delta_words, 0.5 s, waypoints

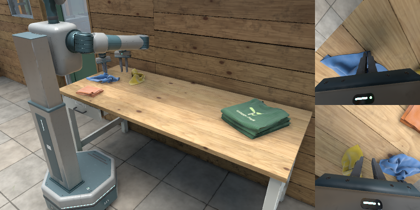R -302 729 2004, 0 100 0, -98 0 19, 33. L -507 831 2187, 6 100 -7, 92 -3 38, 5. Base. Camera 1648, -1 47 88, 100 3 0

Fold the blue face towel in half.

R left 65 down 24 away 53 cw 2 L left 5 up 6 away 7 tipnear 9 tipright 7 open 1 B500500500
